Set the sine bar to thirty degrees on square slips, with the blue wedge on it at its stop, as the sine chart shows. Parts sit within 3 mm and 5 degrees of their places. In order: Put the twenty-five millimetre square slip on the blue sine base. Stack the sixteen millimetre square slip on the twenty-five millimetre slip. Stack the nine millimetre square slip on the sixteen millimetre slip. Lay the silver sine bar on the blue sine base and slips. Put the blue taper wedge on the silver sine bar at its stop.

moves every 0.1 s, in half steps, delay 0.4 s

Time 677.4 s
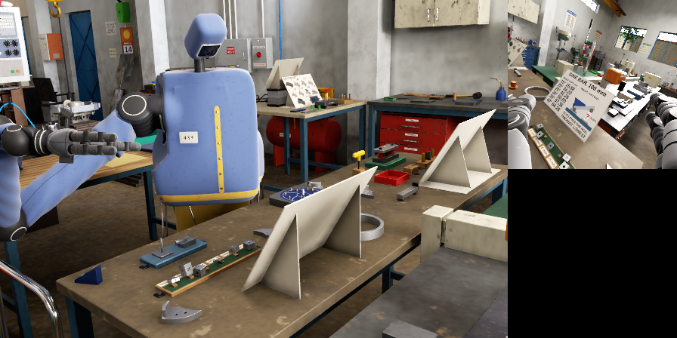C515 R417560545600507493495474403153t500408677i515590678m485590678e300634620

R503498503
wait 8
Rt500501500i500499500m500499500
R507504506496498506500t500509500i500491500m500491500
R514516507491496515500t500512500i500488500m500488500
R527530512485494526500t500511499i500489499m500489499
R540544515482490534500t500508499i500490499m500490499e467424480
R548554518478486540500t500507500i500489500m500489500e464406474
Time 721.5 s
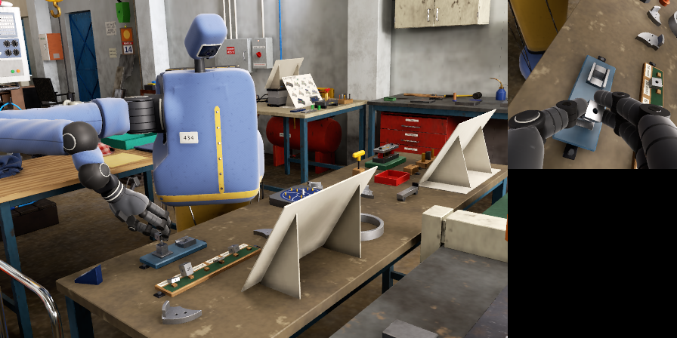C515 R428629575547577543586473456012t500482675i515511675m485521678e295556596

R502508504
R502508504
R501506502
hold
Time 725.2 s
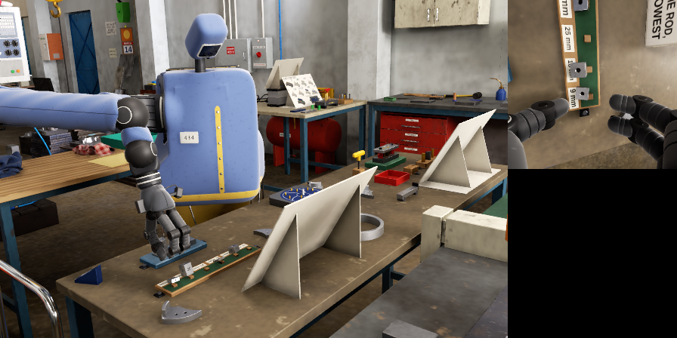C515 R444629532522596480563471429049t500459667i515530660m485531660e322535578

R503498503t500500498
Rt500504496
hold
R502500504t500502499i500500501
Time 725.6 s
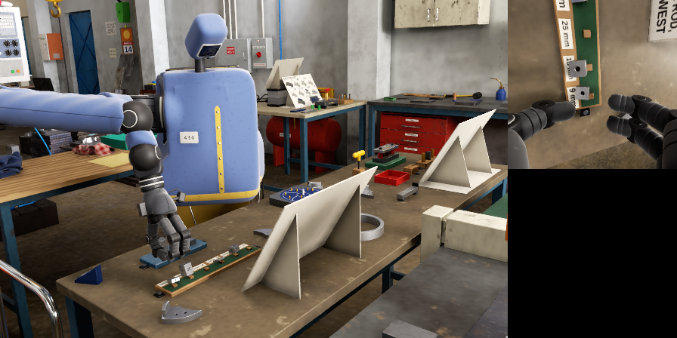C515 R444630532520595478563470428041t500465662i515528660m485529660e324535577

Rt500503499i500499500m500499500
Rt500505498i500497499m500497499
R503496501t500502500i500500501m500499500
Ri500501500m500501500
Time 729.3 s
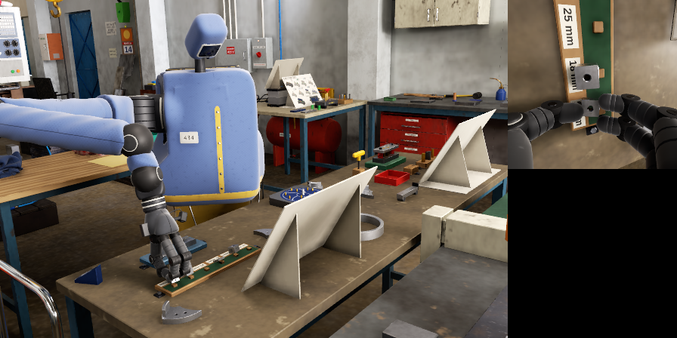C515 R444644533521595476562468428017t500478659i515517660m485517661e323544576

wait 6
R503484501
R503464501
R501436502
R500418509503500501500
R492426536505498507500e497450512
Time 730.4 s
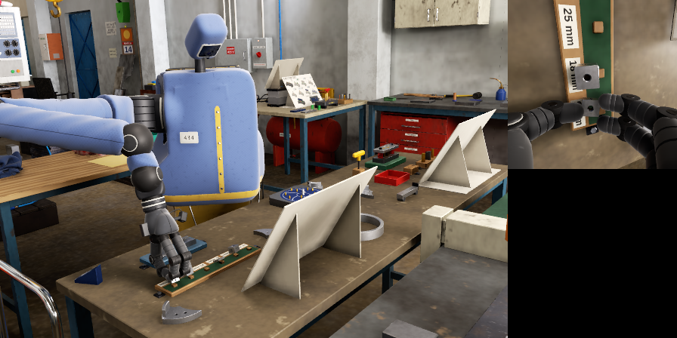C515 R444644533521595476562468428017t500478659i515517661m485517661e323544576

R482446567509496511500e498446514
R474470588513494514500e503424521
R469488597516492517500e509404525
R468496602518492516500e514404527
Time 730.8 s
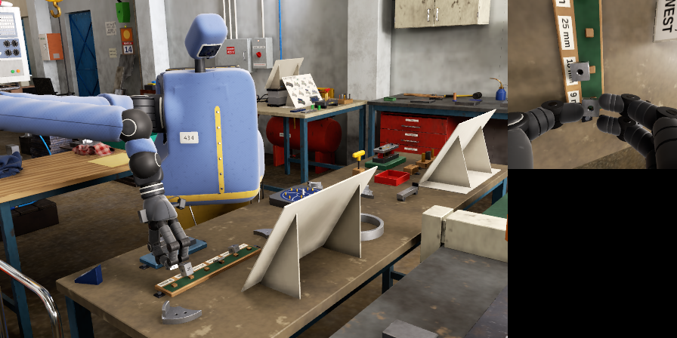C515 R444633533522595476562468428017t500478659i515517661m485517661e323538577

R468498602518492516500e517420523
R469502597518492516500e515452513
R473508586518492516500e516478502
R482520558515494513500
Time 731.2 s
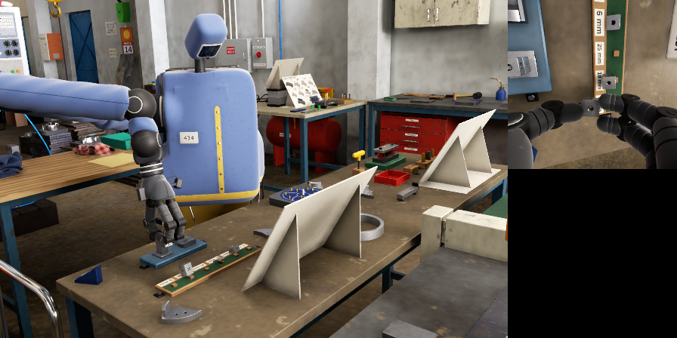C515 R438626550514598484567479429016t500478659i515517661m485517661e324521582

R494524531511496510500
R499518513
hold
hold
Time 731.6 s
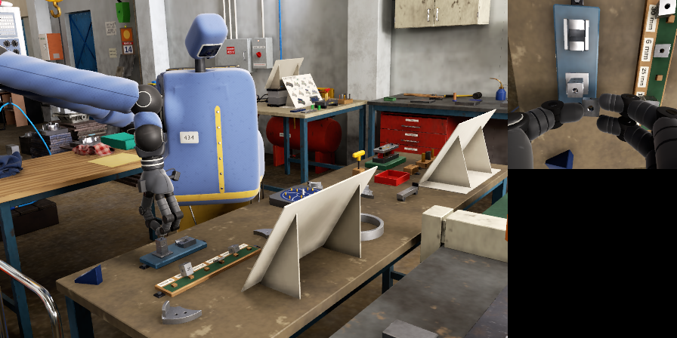C515 R431626570504600496573495431016t500478659i515517661m485517661e327509585

hold
R503498503m500495496
R504502505
R504506505
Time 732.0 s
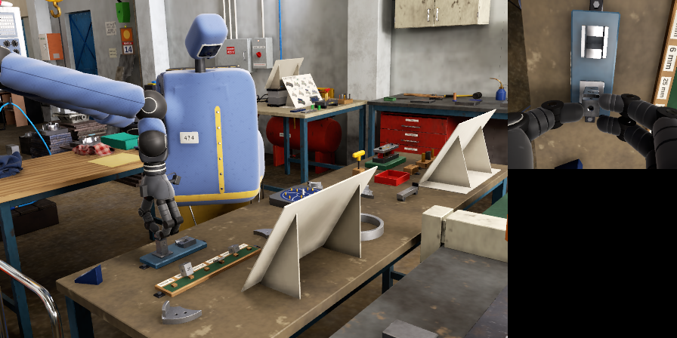C515 R430630574499600501574501433016t500478659i515517661m485517661e329510583

R502506504
R502506504
R502504504
R502502504
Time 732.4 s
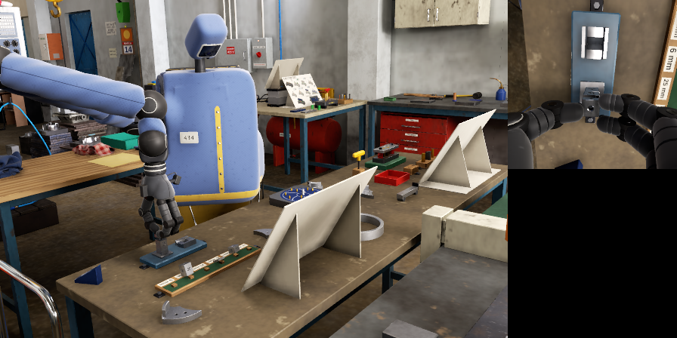C515 R430631574499600501574501433017t500478659i515516661m485517660e330510582

R501502502
R501498502
hold
hold
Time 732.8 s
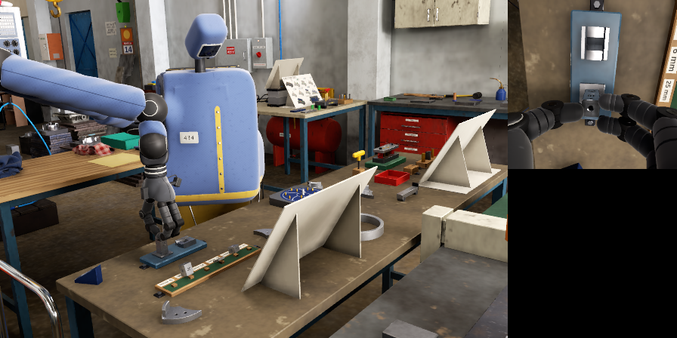C515 R430632574499600501574501433017t500478659i515517661m485517660e330512582

hold
hold
hold
Rm500495498
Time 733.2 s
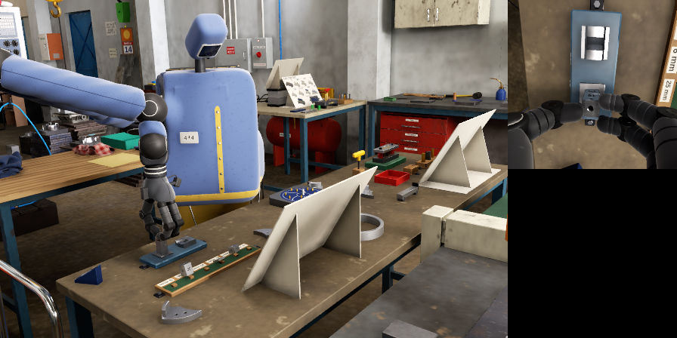C515 R430632574499600501574501433017t500478659i515517661m485517660e330512582

Rt500502502i500499502m500499502
Rt500486514i500519515m500519516
Rt500456521i500546521m500548522
Rt500440515i500561514m500566514
Rt500450504i500554502m500550503
Rt500471497
Rt500486497i500515497m500512497
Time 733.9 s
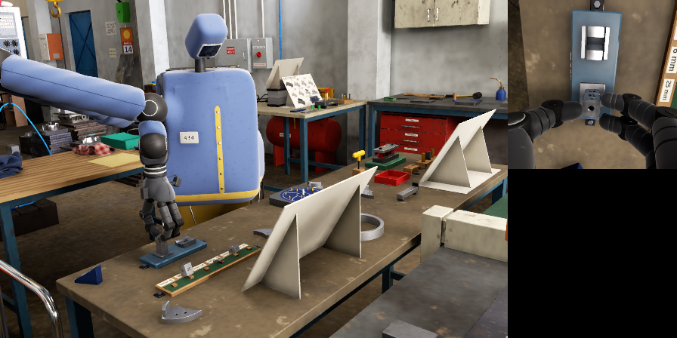C515 R430632574499600501574501433033t500471668i515526671m485526670e330512582

Rt500495499
Rt500497499
Rt500501500i500499500m500499500
R502488504t500509500i500490500m500490500e495484509
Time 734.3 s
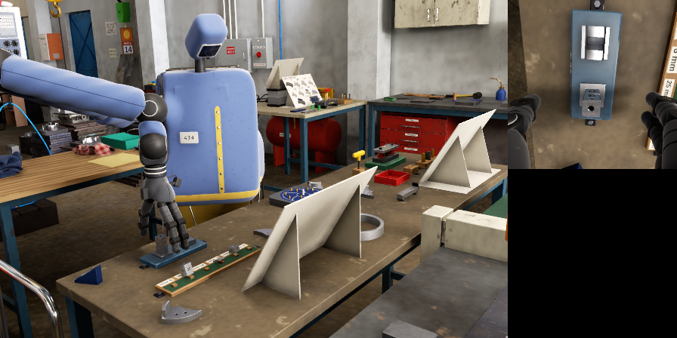C515 R430632574499600501574501433151t500413678i515587679m485585679e330512582

R502472504499500498500t500511500i500488500m500488500e499458522
R505448502t500510499i500490499m500489499e491446530
R510426502497498497500t500508499i500490499m500489499e485450535
R521406504490496493500t500506500i500489500m500489500e478450540
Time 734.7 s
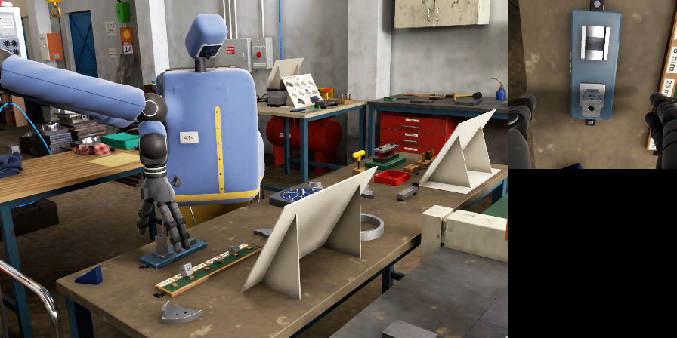C515 R430632574499600501574501433153t500410677i515589679m485588678e330512582

R538392507482492488500t500506500i500488500m500488500e481446546
R567400508476488485500t500506500i500488500m500487500e499450533
R594420511475486483500t500507500i500489500m500488500e521470508
R615450512475486483500t500508500i500488500m500488500e547492477
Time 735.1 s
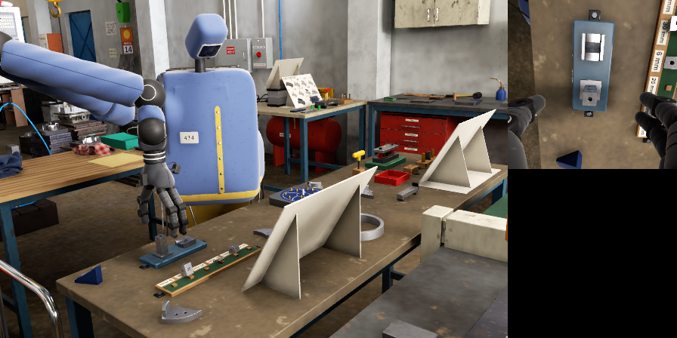C515 R431620574501600499575498433127t500423677i515574678m485572678e329501587

R623474511475486483500t500509500i500488500m500488500e566498466
R628490511475486483500t500509500i500488500m500488500e580496463
R627496514475488483500t500509500i500488500m500488500e588496461
R616498514478490486500t500510500i500488500m500488500e589498465
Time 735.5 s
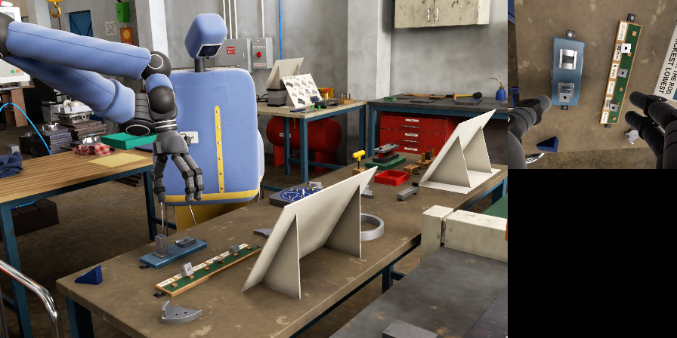C515 R447601576513597482579479442105t500431677i515560678m485557678e331490593

R602500512484492488500t500510500i500488500m500488500e581500471
R577500510490494491500t500509500i500489500m500495500
R551498506493496494500t500511500i500495500m500495500
R528500503t500512500i500496500
